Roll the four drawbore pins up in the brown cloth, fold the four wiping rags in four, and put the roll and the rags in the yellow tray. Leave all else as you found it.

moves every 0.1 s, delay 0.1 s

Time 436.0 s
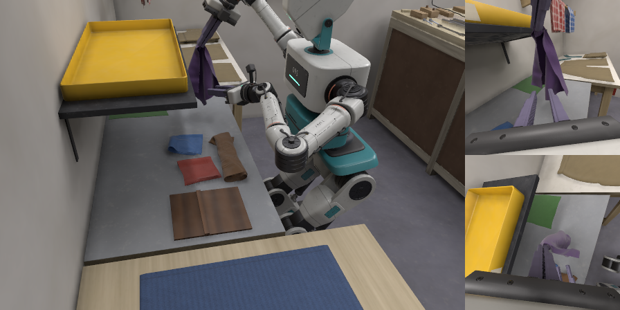C534 R470608591445584506580550533002e517574658 L481647576430526567569499572031e541640458

L488504503501504501500
L488504504501505501500
L488503504501505501497
L489503505502505501500
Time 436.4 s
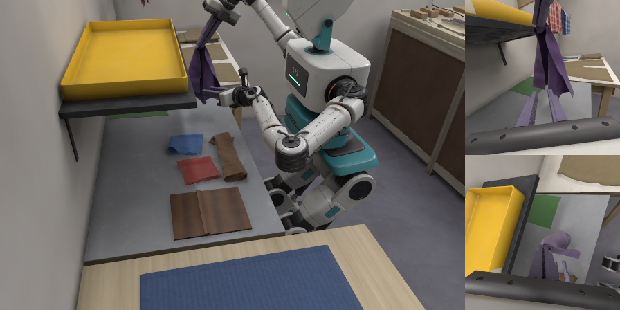C534 R470608591445584506580550533002e517574658 L476648578433524571573500569028e541639458

L490503505502504501500
L491502506501503501500
L493502506500502501500
L493502506
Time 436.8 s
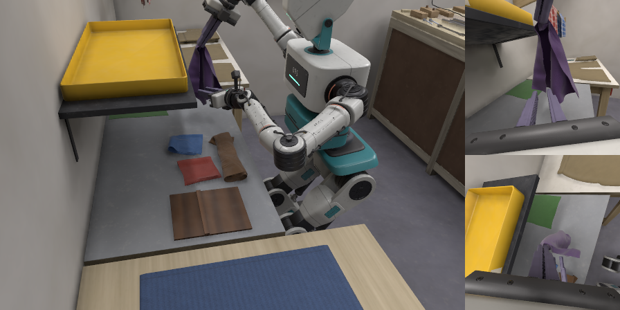C534 R470608591445584506580550533002e517574658 L471650580438521575577499564025e540639459

L493502506
L493503506
L494502506
L494502506
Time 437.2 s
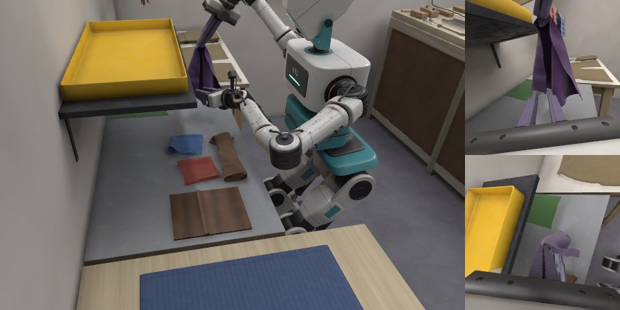C534 R470608591445584506580550533002e517574658 L468651583438521576577500563025e538640462

L495502507
L495502507
L496501507
L497500506
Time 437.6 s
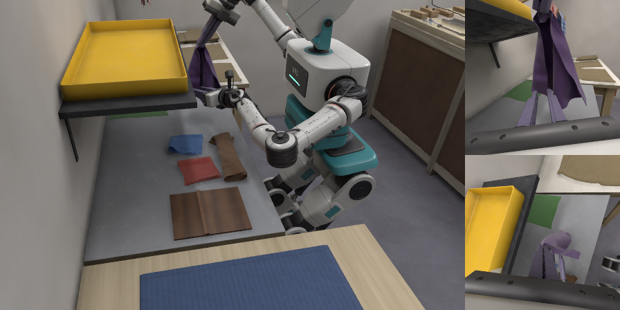C534 R470608591445584506580550533002e517574658 L466651586438521576577500563025e536641465

L498500504
hold
hold
hold
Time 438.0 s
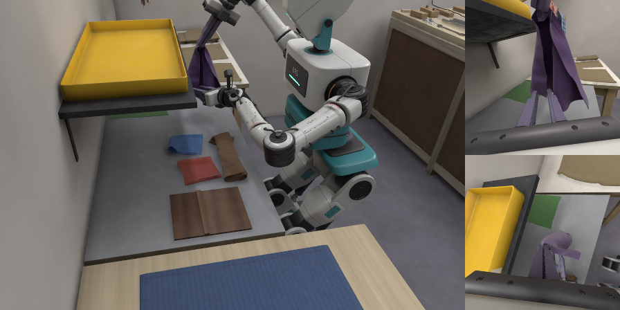C534 R470608591445584506580550533002e517574658 L465651588438521576577500563025e534641467

hold
L500501501
hold
L500500500
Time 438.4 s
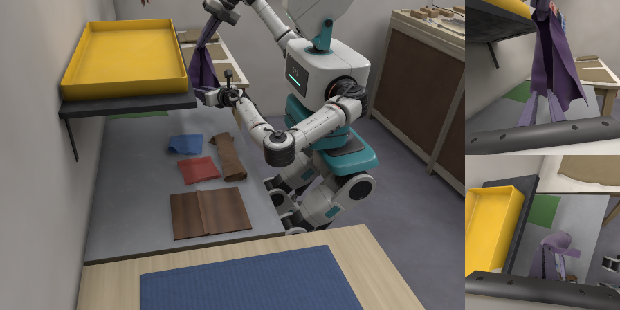C534 R470608591445584506580550533002e517574658 L466652588438521576577500563025e534641467

hold
hold
hold
hold
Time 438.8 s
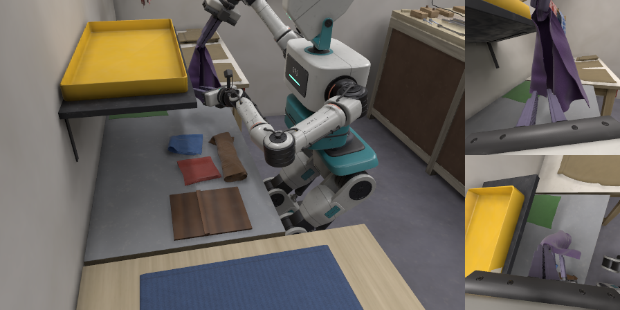C534 R470608591445584506580550533002e517574658 L466652588438521576577500563025e534641467

hold
hold
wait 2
L498501503
L495502506
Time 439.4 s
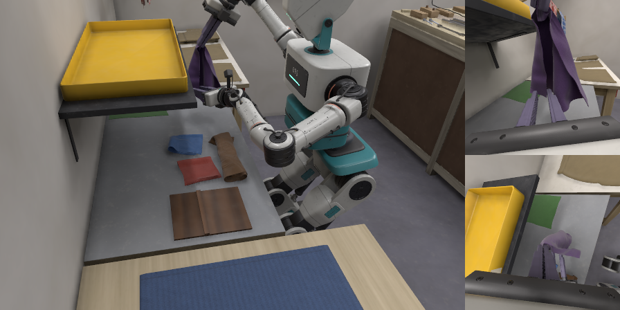C534 R470608591445584506580550533002e517574658 L466652588438521576577500563025e534641467

L494502507
L495502506
L497501505
L496501504500500500496
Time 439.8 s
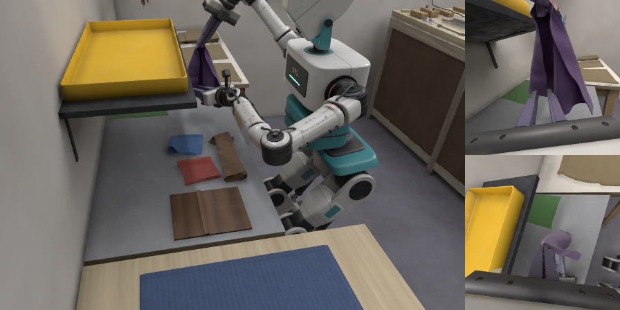C534 R470608591445584506580550533002e517574658 L464652590438521576577500563025e532642469

L496501504500497500500
L497501503500495500492
L497501502500493500500
L497500501500493500494
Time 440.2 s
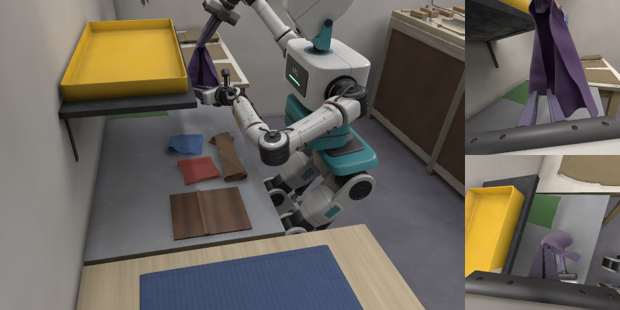C534 R470608591445584506580550533002e517574658 L462653592436521574576500565023e531645472

hold
L499500500
hold
L500500501500500500497
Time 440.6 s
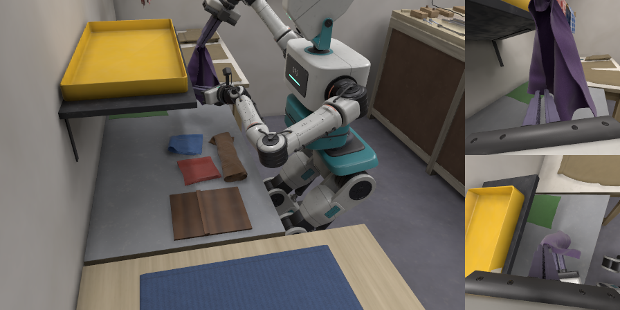C534 R470608591445584506580550533002e517574658 L461653592431521569571500571010e531648475

L500500501
L500500501500500500495
hold
hold
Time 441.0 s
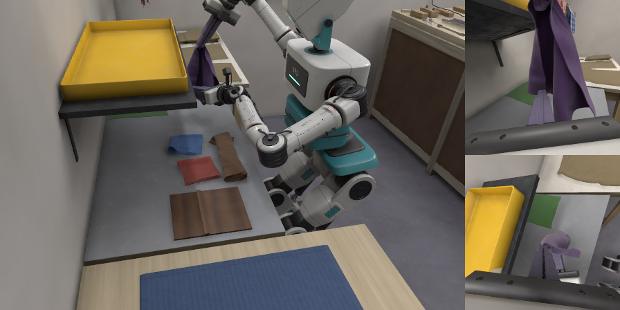C534 R470608591445584506580550533002e517574658 L461653593431521569571500571000e530648475

hold
hold
hold
hold
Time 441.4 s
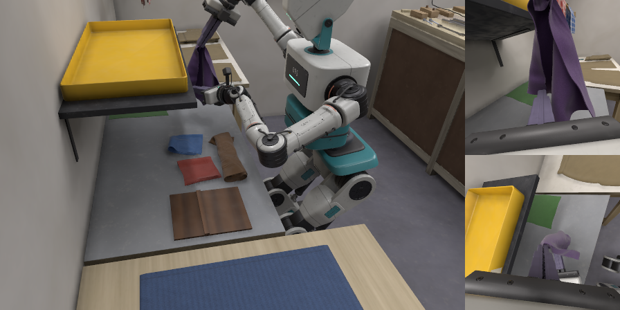C534 R470608591445584506580550533002e517574658 L461653593431521569571500571000e530648475

hold
hold
hold
hold
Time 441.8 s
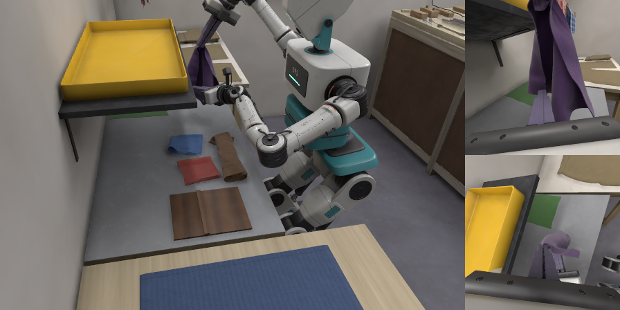C534 R470608591445584506580550533002e517574658 L461653593431521569571500571000e530648475

hold
L500500500500500500510
L501500499500500500517
hold
